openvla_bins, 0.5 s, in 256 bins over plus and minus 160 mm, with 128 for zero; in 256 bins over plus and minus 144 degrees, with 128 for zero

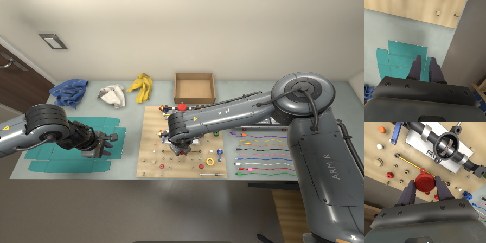R -3 136 667, 0 41 91, 76 -59 26, 50. L -332 126 597, 0 41 91, 0 91 -41, 23. Base. Head 0 66. Camera 769, 0 -41 -91

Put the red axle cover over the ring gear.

128 67 143 129 141 156 110 128 128 128 128 128 128 63 128 128 128 128 128
